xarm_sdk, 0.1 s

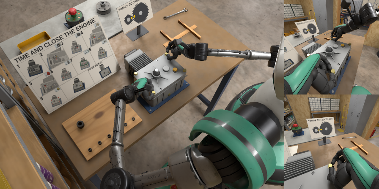R 516 -98 1002, 36 44 -82, 77 -64 -1, 1, tips 17 37 106, 18 60 107, 7 45 63, -9 41 57, -22 41 51. L 393 91 1000, -37 -43 -82, -77 64 1, 2, tips 18 -34 105, 18 -59 107, 7 -43 71, -10 -40 63, -21 -40 57. Base. Camera 5 471 1926, 39 -32 -87, -63 -78 0
right.set_servo_cartesian([515.8, -97.9, 1002.0, -179.6, -34.9, 50.0])
right.set_gripper_position(5)
right.move_thumb(16.7, 36.5, 105.7)
right.move_index(18.2, 59.5, 107.4)
right.move_middle(6.8, 44.6, 62.9)
right.move_ring(-9.4, 40.9, 56.6)
right.move_little(-21.6, 41.0, 51.1)
left.set_servo_cartesian([392.6, 90.6, 1000.1, 179.6, -34.6, -129.5])
left.set_gripper_position(18)
left.move_thumb(17.8, -34.4, 105.0)
left.move_index(18.3, -59.4, 106.7)
left.move_middle(6.7, -43.4, 70.8)
left.move_ring(-9.9, -40.4, 63.0)
left.move_little(-21.0, -39.7, 56.8)
base.move(0.0, 0.0, 0.0)

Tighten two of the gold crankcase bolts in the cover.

right.set_servo_cartesian([518.2, -96.8, 1000.6, -180.3, -34.5, 31.4])
right.set_gripper_position(0)
right.move_thumb(19.8, 52.7, 95.8)
right.move_index(21.8, 42.9, 97.0)
right.move_middle(6.7, 44.6, 62.8)
right.move_ring(-10.4, 41.9, 55.8)
right.move_little(-21.5, 41.9, 50.3)
left.set_servo_cartesian([390.3, 89.4, 997.8, 179.7, -35.1, -149.1])
left.set_gripper_position(0)
left.move_thumb(17.8, -34.9, 105.1)
left.move_index(18.4, -56.7, 106.8)
left.move_middle(6.6, -43.4, 70.8)
left.move_ring(-10.0, -40.5, 62.9)
left.move_little(-21.4, -39.8, 57.5)
base.move(0.1, 0.1, 0.0)
